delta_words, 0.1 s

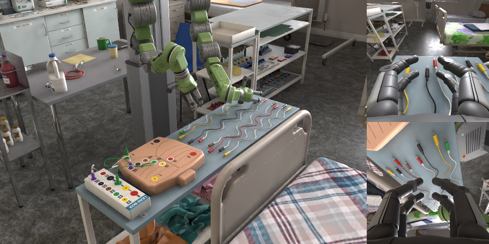R 26 685 1410, 32 94 13, -37 0 93, 17, tips 18 -17 147, 18 16 147, -18 16 147, -18 -17 147. L 344 799 1744, 64 34 69, 73 0 -68, 38, tips 18 27 147, 18 -27 146, -18 -27 147, -18 27 147. Base. Camera 855, -2 48 88, 100 3 0

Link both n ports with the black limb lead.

R right 0 open 1t500500500i500500500m500500500r500500500 L right 4 down 7 away 6 close 13t500492500i500508500m500509500r500494500 B500500500
